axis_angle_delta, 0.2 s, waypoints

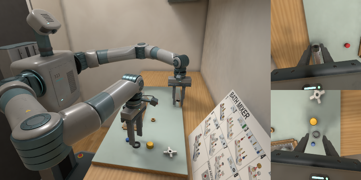R 552 -160 65, 0 0 -100, -26 -97 0, 56. L 724 216 49, 0 0 -100, -100 -7 0, 37. Base. Camera 713 -698 556, -25 87 -42, 97 25 -5

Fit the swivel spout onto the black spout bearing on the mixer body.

right position: 0.0 0.0 0.0
left position: -0.1 0.0 1.5; rotation: 0.07 -0.39 0.92 1.1; gripper: 2.9
base: 0.0 0.0 0.0
